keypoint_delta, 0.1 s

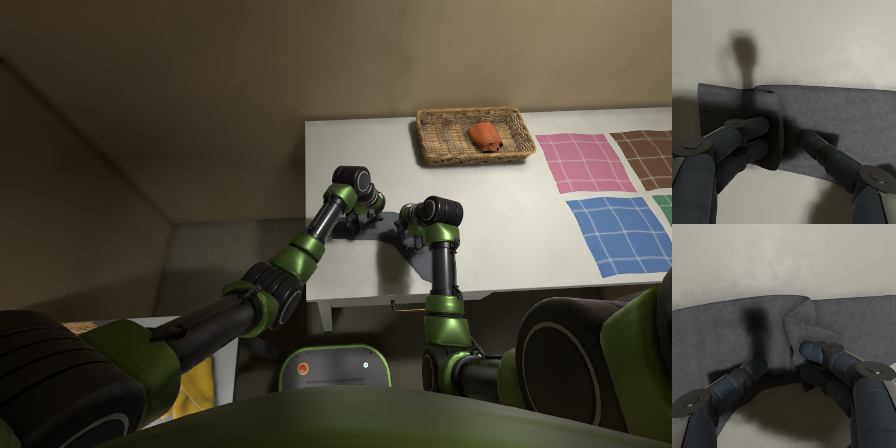R 223 838 384, 8 99 -10, 58 -13 -80, 28, tips 0 -24 146, 12 22 146, -12 22 146. L 80 838 447, -13 99 0, 99 13 5, 29, tips 0 24 145, 12 -22 147, -12 -22 146. Base. Head -3 62. Camera 1663, 0 88 47, 100 0 0

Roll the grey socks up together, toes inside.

R502501499494500506500500498t500499500i500500500m500500500 L499502500506500500497500500t500500500i500500500m500499500 B500500500
